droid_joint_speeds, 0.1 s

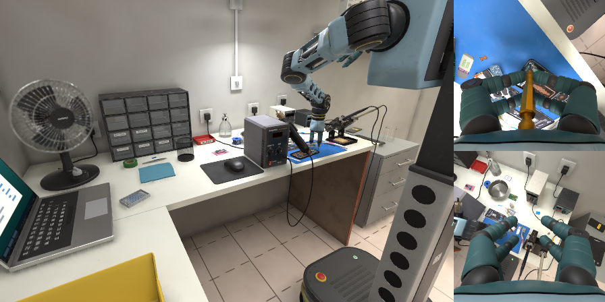R joints 74 80 -59 134 79 -68 121, 469 -222 1169, 58 27 -77, 42 -91 0, 35, tips 19 -26 131, 19 26 131, -19 26 131, -19 -26 131. L joints 69 3 -114 72 -104 60 -150, 407 -27 788, 0 -1 -100, -68 73 0, 7, tips 19 11 110, 19 -11 110, -19 -9 109, -19 9 109. Torso joints 784. Base. Camera -353 844 1214, 82 -41 -39, -46 -89 -2

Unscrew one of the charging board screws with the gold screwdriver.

[0.00, 0.00, 0.00, 0.00, 0.00, 0.00, 0.00, 0.69, 0.000, 0.000, 0.000, 0.000, 0.000, 0.000, 0.000, 0.000, 0.000, 0.000, 0.000, 0.000, -0.03, 0.04, 0.01, 0.03, -0.04, -0.01, 0.40, 0.93, 0.000, 0.000, 0.000, 0.000, 0.000, 0.000, 0.000, 0.011, 0.000, 0.000, -0.011, 0.000, 0.000, 0.000, 0.000, 0.00]
